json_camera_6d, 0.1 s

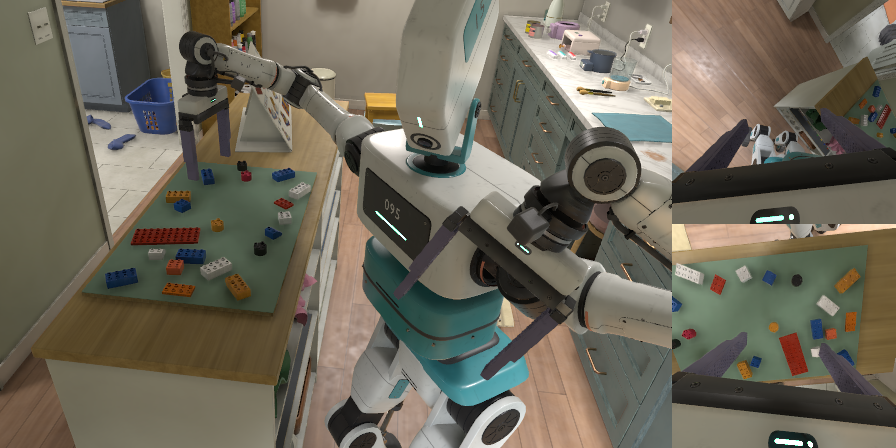R -293 -143 1237, -3 85 52, -34 48 -81, 128. L 136 126 651, -47 71 53, -72 -65 24, 128. Base. Camera 770, 4 -84 -53
{"right": {"position": [-0.293, -0.143, 1.237], "rotation": [0.939, 0.204, -0.277, -0.343, 0.482, -0.806], "gripper": 0.128}, "left": {"position": [0.136, 0.126, 0.651], "rotation": [-0.519, 0.265, -0.812, -0.716, -0.653, 0.245], "gripper": 0.128}, "base": [0.000, 0.000, 0.000]}

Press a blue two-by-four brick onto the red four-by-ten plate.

{"right": {"position": [-0.298, -0.148, 1.245], "rotation": [0.932, 0.220, -0.288, -0.361, 0.484, -0.797], "gripper": 0.128}, "left": {"position": [0.136, 0.126, 0.651], "rotation": [-0.519, 0.265, -0.812, -0.717, -0.653, 0.245], "gripper": 0.128}, "base": [0.000, 0.000, 0.000]}
